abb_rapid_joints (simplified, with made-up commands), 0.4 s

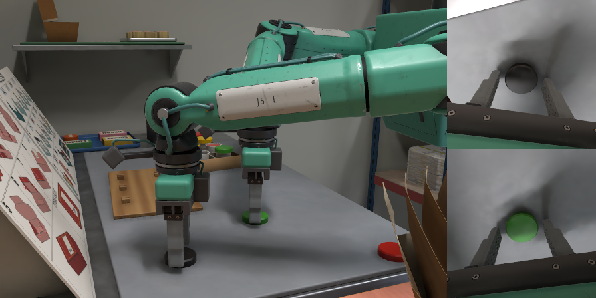R joints 95 -19 -108 55 -75 76 -94, 575 240 33, 0 0 -100, -25 -97 0, 62. L joints 91 42 -100 68 94 -81 12, 724 372 32, 0 0 -100, -22 -98 0, 62. Torso joints 519. Base. Camera 770 993 332, -17 -96 -23, -98 18 0
T_ROB_R: MoveAbsJ [95.1,-19.3,-108.3,55.5,-74.8,76.4,-93.5], v10, fine, tool0;
T_ROB_R: g_MoveTo 62.5;
T_ROB_L: MoveAbsJ [90.7,42.4,-100.1,67.7,93.8,-81.0,12.3], v10, fine, tool0;
T_ROB_L: g_MoveTo 62.4;
Set_torso [519.4];
Set_base [0.0,0.0,0.0];

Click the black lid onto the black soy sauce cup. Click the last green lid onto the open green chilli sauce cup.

T_ROB_R: MoveAbsJ [94.5,-19.5,-108.8,55.3,-75.2,75.9,-93.5], v30, fine, tool0;
T_ROB_L: MoveAbsJ [91.0,42.3,-101.8,67.6,94.6,-79.6,12.3], v20, fine, tool0;
Set_torso [518.5];
Set_base [0.0,0.1,0.0];
